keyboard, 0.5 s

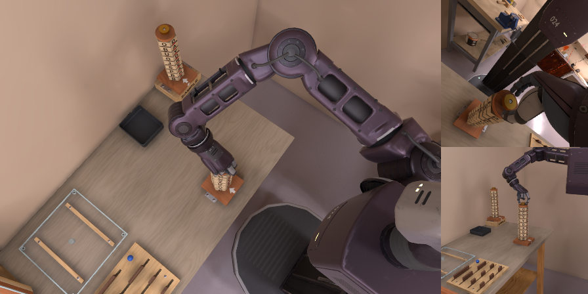R 1 809 224, 0 100 0, 79 0 -62, 38, tips 13 14 104, 20 65 106, 6 65 105, -9 33 55, -18 33 50. Base. Camera 1083, 0 95 32, 100 0 0

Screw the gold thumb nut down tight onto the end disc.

> d1 r1 w1 x14 thumb 0 7 0 index 0 -10 0 middle 0 -6 0
